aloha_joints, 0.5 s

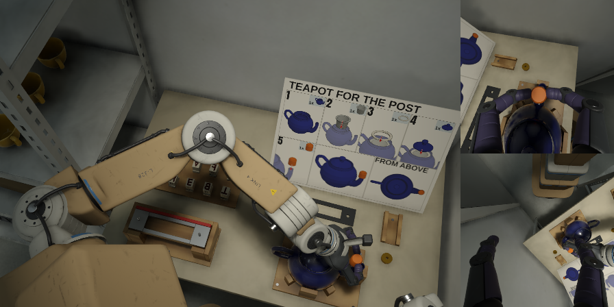R joints 134 19 -112 103 -75 38 81, 369 -179 1126, 0 0 -100, 0 100 0, 126, tips 0 -74 146, 0 74 147. L joints 98 -1 -120 82 -36 -17 -133, 514 -27 934, 49 -35 -80, -58 -81 0, 18, tips 0 20 129, 0 -15 130. Torso joints 539. Base. Camera 146 -128 1954, 24 42 -87, 83 -56 -4
[1.712, -0.018, -2.098, 1.426, -0.629, -0.288, -2.321, 0.14, 0.000, 0.020, 0.129, 0.000, -0.015, 0.130, 2.347, 0.336, -1.959, 1.795, -1.304, 0.669, 1.407, 1.00, 0.000, -0.074, 0.146, 0.000, 0.074, 0.147, 0.539, 0.000, 0.000, 0.000]

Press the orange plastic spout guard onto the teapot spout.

[1.643, -0.081, -2.125, 1.297, -0.588, -0.269, -2.362, 0.03, 0.000, 0.010, 0.125, 0.000, -0.001, 0.123, 2.347, 0.337, -1.959, 1.795, -1.304, 0.669, 1.407, 1.00, 0.000, -0.074, 0.146, 0.000, 0.074, 0.147, 0.539, 0.000, 0.000, 0.000]
